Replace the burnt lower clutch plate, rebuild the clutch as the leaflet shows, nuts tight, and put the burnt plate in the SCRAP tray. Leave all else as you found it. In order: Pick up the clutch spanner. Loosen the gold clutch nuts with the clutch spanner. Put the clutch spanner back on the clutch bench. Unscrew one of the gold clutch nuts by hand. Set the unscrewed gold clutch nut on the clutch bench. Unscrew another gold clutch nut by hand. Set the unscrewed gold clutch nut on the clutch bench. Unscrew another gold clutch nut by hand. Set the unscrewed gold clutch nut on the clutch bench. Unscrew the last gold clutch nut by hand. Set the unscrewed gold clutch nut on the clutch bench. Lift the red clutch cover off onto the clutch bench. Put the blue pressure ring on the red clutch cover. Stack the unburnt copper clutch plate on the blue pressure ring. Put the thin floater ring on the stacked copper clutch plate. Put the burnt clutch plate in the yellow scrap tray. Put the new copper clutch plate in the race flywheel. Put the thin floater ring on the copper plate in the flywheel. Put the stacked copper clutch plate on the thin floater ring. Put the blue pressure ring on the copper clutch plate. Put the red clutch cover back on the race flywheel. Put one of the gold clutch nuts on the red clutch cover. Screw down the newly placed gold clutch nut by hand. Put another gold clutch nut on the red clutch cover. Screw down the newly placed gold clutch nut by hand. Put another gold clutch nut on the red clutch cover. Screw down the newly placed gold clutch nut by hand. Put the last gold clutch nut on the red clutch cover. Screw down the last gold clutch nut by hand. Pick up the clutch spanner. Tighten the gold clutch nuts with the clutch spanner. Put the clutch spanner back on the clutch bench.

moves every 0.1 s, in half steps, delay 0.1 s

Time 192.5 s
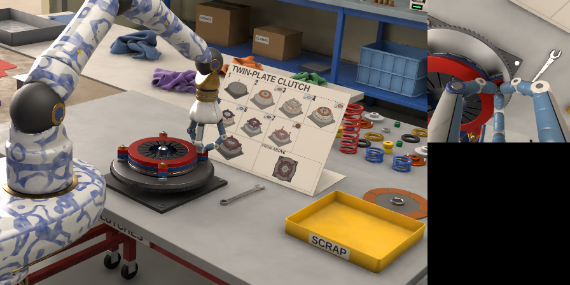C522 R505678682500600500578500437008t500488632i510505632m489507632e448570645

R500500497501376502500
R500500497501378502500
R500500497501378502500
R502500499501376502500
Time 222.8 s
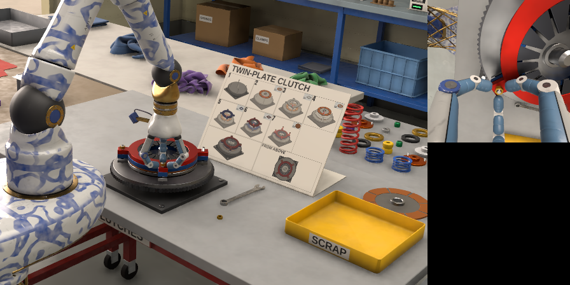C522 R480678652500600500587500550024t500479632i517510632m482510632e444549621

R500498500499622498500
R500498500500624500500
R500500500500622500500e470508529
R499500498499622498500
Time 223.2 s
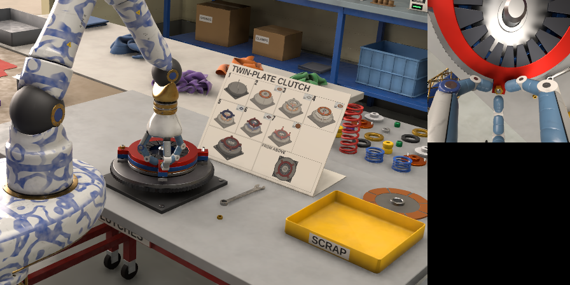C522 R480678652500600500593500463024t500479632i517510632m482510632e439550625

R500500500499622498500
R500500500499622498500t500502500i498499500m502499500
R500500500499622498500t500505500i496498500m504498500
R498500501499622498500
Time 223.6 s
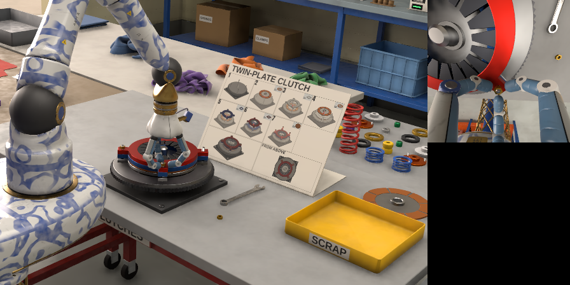C522 R480678652500600500530500405023t500480632i517510632m483509632e433552632

R499500498499624498500t500504500i496497500m504498500
R502500499499614498500t500503500i496497500m504498500
R500500500500572500500t500504500i496497500m504498500
R500500500500528500500t500499500i496498500m504498500
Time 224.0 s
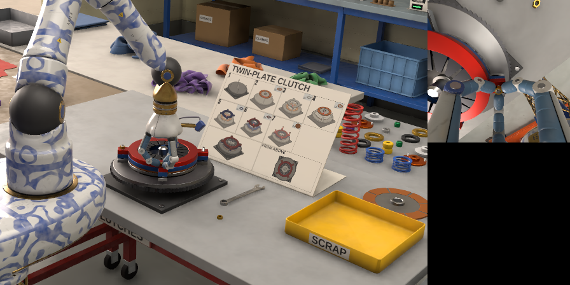C522 R480678652500600500449500414012t500485632i512507633m488507632e426556638

Rt500499500i499500499m501499499
Rt500502498i496498497m503498497
R500500500500490500500m504498497
R500500500500450500500t500502499i497499498m503499498
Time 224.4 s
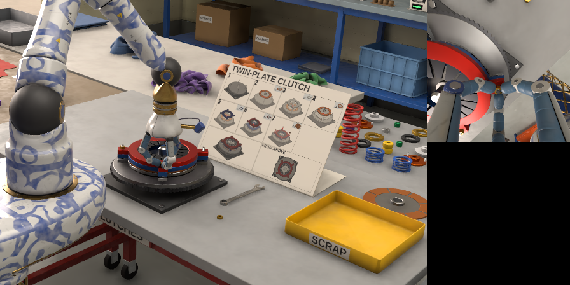C522 R480678652500600500445500417010t500486632i511506632m489506632e425556639

R500500500500404500500i497498498m503498498
R500500500501382502500t500502499i496498497m504498497
R500498500501378502500t500503499i495497497m505498497
R500498500501376502500t500503498i494497496
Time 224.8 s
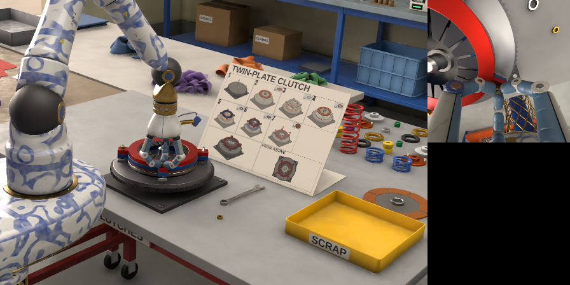C522 R480678652500600500509500400010t500486632i511506632m489506632e430554634

R500500500500376500500t500504498i494496496m506497496
R500500500501376502500i493496495
R500500500501376502500
R500500500501378502500
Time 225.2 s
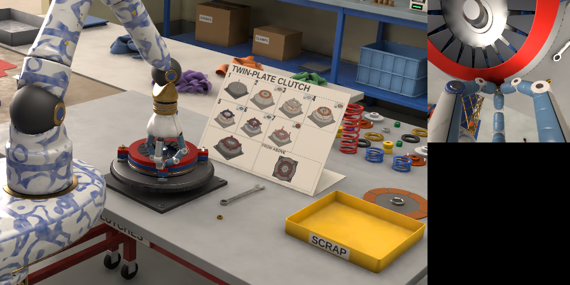C522 R480678652500600500584500446009t500487631i510506632m490506632e436551629

R499500498501378502500
R499500498501378502500
R499498498501378502500
R499498498500376500500
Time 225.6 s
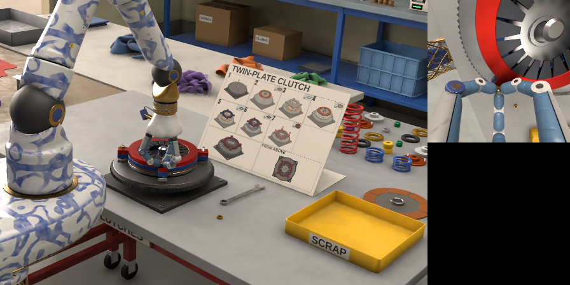C522 R480678652500600500595500532009t500487631i510506632m490506631e442550623

R499500498500378500500
R499500498501378502500
R500500497501378502500
R502500499501378502500
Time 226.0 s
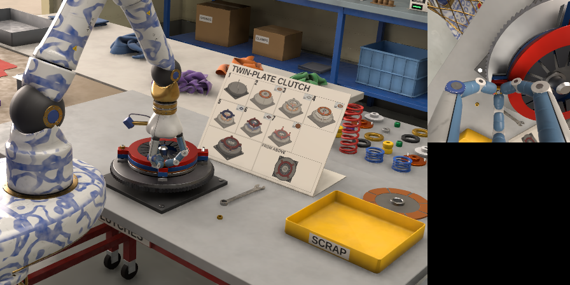C522 R480678652500600500534500594009t500487631i510506632m489506632e447549619

R500500500500376500500
R502500499500376500500
R502500499501378502500
R502500499501378502500
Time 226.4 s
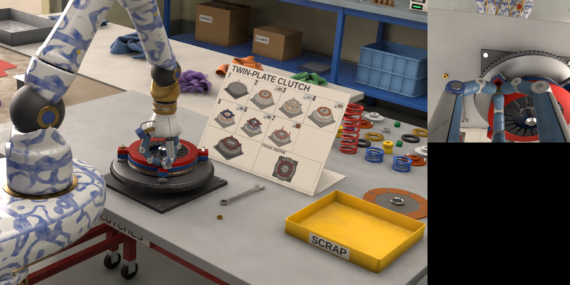C522 R480678652500600500447500585009t500487631i510506632m489506632e452549614

R502500499501378502500
R502500499500378500500
R502500499500378500500e522506483
R500502500501378502500
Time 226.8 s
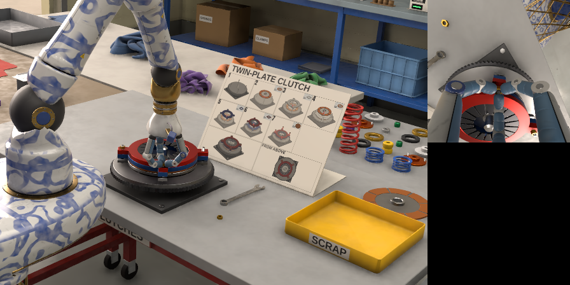C522 R480678652500600500401500512009t500487631i510506632m489506632e457550609

R500502500501378502500t500502499i495497497m505498497
R503500500501376502500t500501499i498499499m502499499
R501500502501386502500t500499500i501500500m499500500
R501500502501428502500t500499500i501501500m499501500
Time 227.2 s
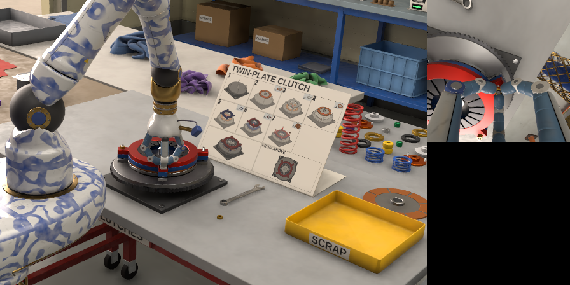C522 R480678652500600500428500430010t500487631i510507632m489507632e463552604

R500502500500480500500t500498500i502501500m499501500
R500502500500546500500t500497500i502501500m498501500
R500500500500596500500t500494500i506503500m496503500
R500498500499620498500t500495501m495502500
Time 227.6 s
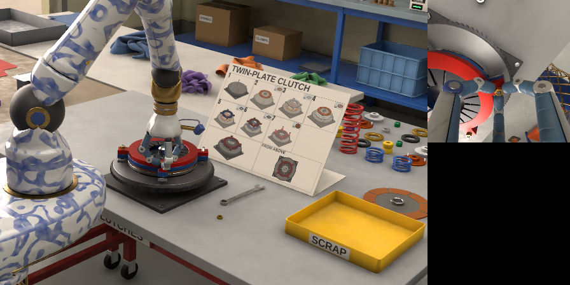C522 R480679652500600500427500432015t500484631i513508632m487508632e465553603

R500498500499624498500
R499500498499624498500
R500500500499622498500
R500500500500622500500
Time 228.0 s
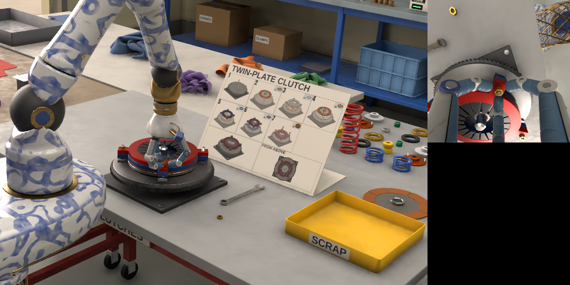C522 R480679652500600500401500515024t500480632i517510632m482510632e459551608

R500500500500622500500
R500498500499624498500
R500498500497624500500
R500500500498622501500
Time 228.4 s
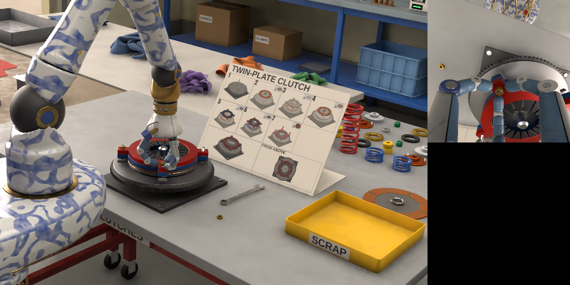C522 R480678652500600500450500587025t500480632i517511632m482510632e453549613

R500500500500622500500
R500500500499622498500
R497500500499622498500
R500500500499622498500
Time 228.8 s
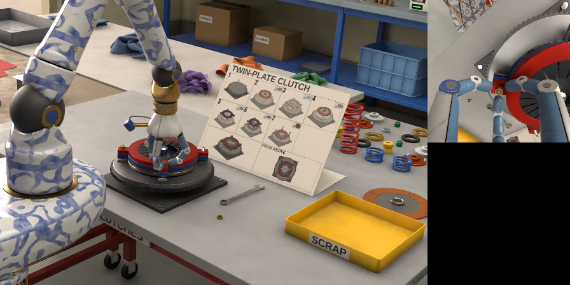C522 R480678652500600500536500593025t500480632i517511632m482510632e448549617

R500498500500622500500
R500500500500622500500
R499500498499624498500
R500500500499622498500e468506528
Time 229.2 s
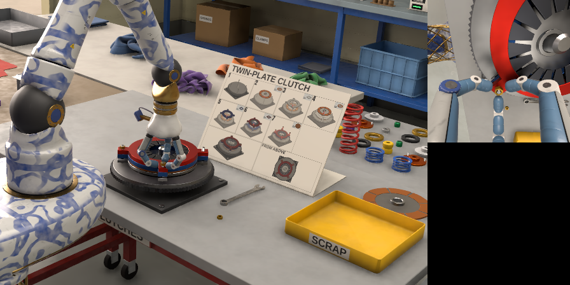C522 R480678652500600500595500530025t500480632i517511632m482510632e443549622

R500500500499622498500
R500500500500622500500
R500500500500624500500
R500498500499622498500
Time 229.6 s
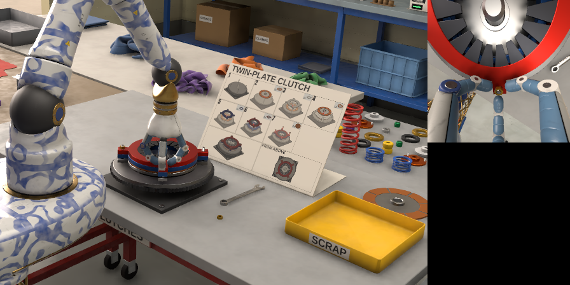C522 R480678652500600500583500444025t500480632i517511632m482510632e437551627

R500498500499622498500t500503500i498498500m502499500
R499500498499622498500t500505500i496497500m504498500
R499500498499622498500t500505500
R500500500499622498500t500504500i496498500m504498500
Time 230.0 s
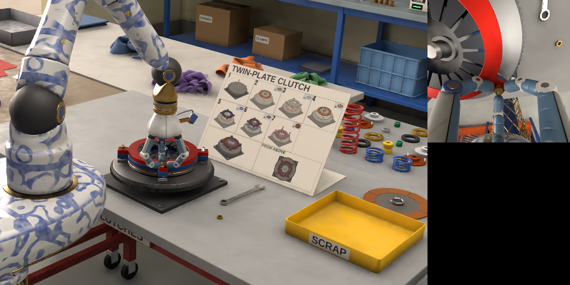C522 R480678652500600500508500400018t500483632i515509632m484509632e431553633

R500500500499614498500t500504500i496498500m504498500
R500500500500574500500t500499500i496498500m504498500
R500500500500528500500t500498500i496498500m504498500
Rt500500499i499500500m501500500
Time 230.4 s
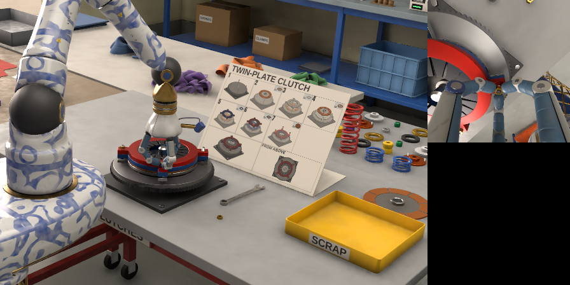C522 R480678652500600500445500417012t500485633i512507633m488507633e426556638

R500500500t500504499i497498498m503499498
Rt500506497i495497495m505497495
R500500500500492500500t500504498i495497496m505497496
R500500500500450500500
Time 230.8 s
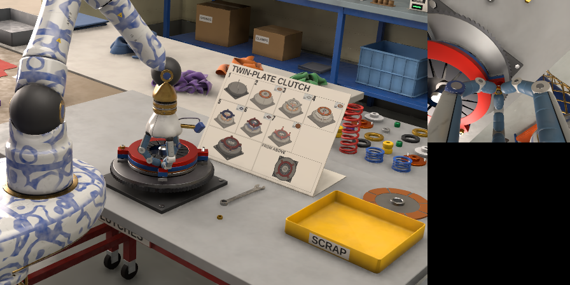C522 R480678652500600500445500416009t500487632i511506632m489506632e426556638

R500500500501404502500m504498498
R500500500501380502500
R500498500500376500500t500504498i495497497m505498497
R500498500500376500500i494497496m506497496
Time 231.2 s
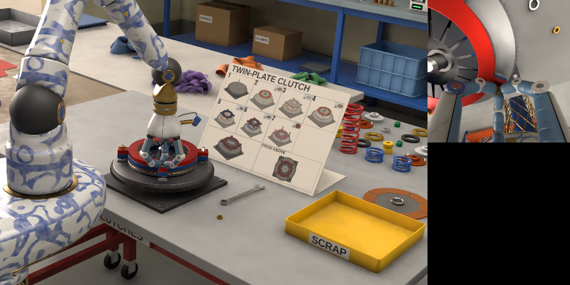C522 R480678652500600500510500400009t500487632i511506632m489506632e430554634

R500500500501378502500t500504497
R500500500501378502500
R500500500501378502500i494496496
R500500500501378502500t500504498
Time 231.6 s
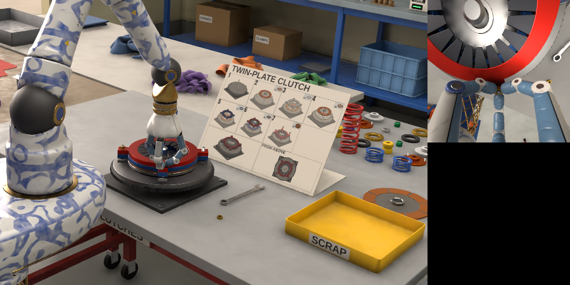C522 R480678652500600500584500446009t500488631i511507632m490506632e436551628

R500498500501378502500
R500500500500376500500
R500500500500376500500
R500500500501378502500
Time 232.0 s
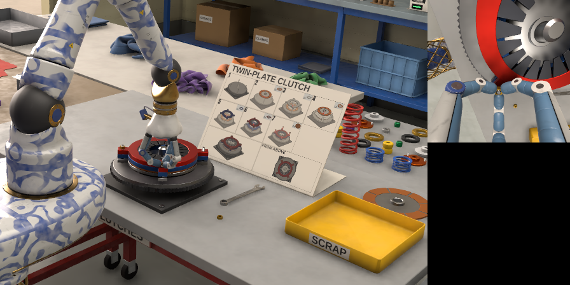C522 R480678652501600500595499532009t500487632i510506632m489506632e442550623

R500500500500378503500
R500500500501378502500
R500500500501378502500
R499500498500378500500
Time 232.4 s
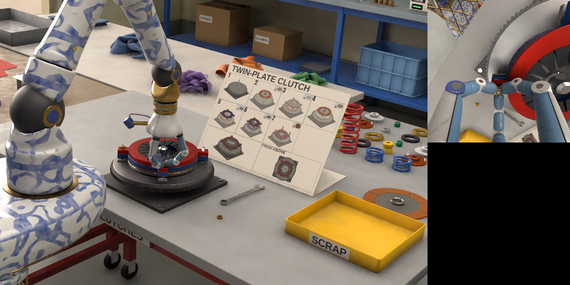C522 R480678652500600500534500594009t500487632i510506632m490506632e447549618

R500500500500378500500
R502500499501378502500e520502483
R502500499501378502500
R500500500500376500500
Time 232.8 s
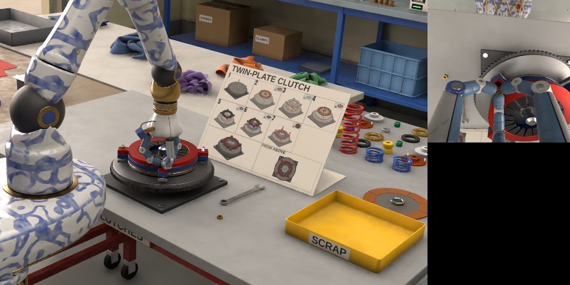C522 R480678652500600500448500586009t500488632i511506632m490507632e452549614

R500500500500376500500
R500500500501378502500
R502500499501378502500
R502500499501378502500
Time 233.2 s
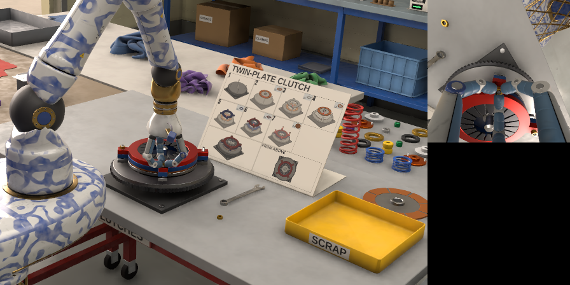C522 R480678652500600500401500513009t500488632i510506632m490506632e457550610

R500502500501378502500t500503498i495498497m504498498
R500500500501378502500t500501499i498499499m502499499
R502500499503384500500t500499500i501500500m499500500
R502502499502426499500t500499500m499501500
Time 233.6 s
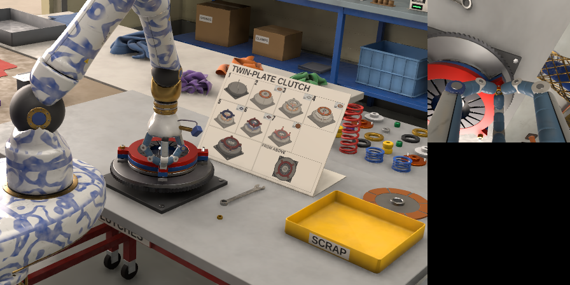C522 R480678652500600499428499431010t500487632i511507632m489507632e463552604

R500502500500480500500t500498500i502501500m499501500
R500500500500546500500t500497500i503501500m499501500
R500500500500596500500t500494500i506503500m496503500
R500500500500620500500m495503500
